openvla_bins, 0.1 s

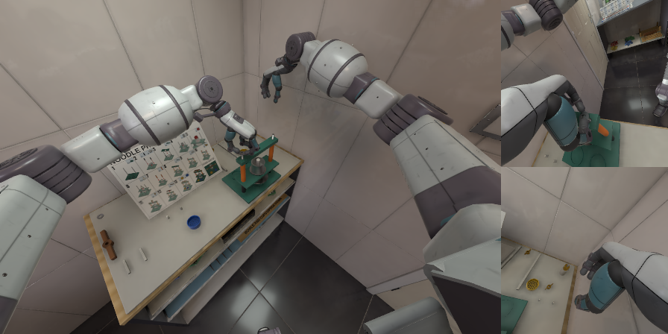R 103 -350 838, 0 70 71, -55 -60 59, 48, tips 21 23 153, 34 92 154, 10 92 155. L -31 -54 669, -1 72 70, -98 -13 12, 7, tips 24 -38 134, 26 -76 135, 9 -55 81. Base. Head -15 46. Camera 1539, 0 -70 -72

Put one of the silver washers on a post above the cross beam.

128 128 128 128 128 128 105 128 128 128 128 128 128 128 128 128 128 128 128 128 128 128 0 128 128 128 128 128 128 128 128 128 128 128 128 128 128
